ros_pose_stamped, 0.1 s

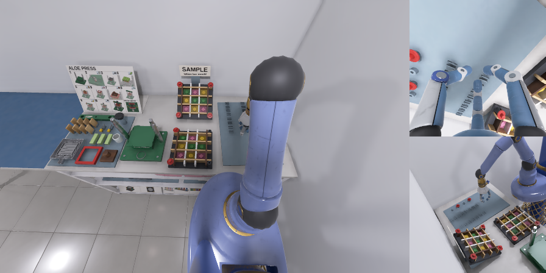R 470 -61 98, 0 0 -100, 1 100 0, 26, tips 0 -21 147, 18 10 147, -18 10 147. Base. Head 1 57. Camera 10 153 734, 54 1 -84, 2 -100 0
pose: {position: {x: 0.4699, y: -0.0614, z: 0.0977}, orientation: {x: -0.003, y: -1.000, z: 0.001, w: 0.002}}
gripper: {position: 0.0257}
thumb: {thumb_x: 0.0000, thumb_y: -0.0213, thumb_z: 0.1470}
index: {index_x: 0.0181, index_y: 0.0100, index_z: 0.1469}
middle: {middle_x: -0.0179, middle_y: 0.0102, middle_z: 0.1468}
base: {forward: 0.0000, left: 0.0000, turn_left: 0.000}
head: {pan: 0.024, tilt: 0.994}

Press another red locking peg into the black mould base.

pose: {position: {x: 0.4923, y: -0.1119, z: 0.0975}, orientation: {x: -0.004, y: -1.000, z: 0.004, w: -0.002}}
gripper: {position: 0.0258}
index: {index_x: 0.0180, index_y: 0.0100, index_z: 0.1469}
middle: {middle_x: -0.0178, middle_y: 0.0097, middle_z: 0.1463}
base: {forward: 0.0001, left: -0.0001, turn_left: 0.000}
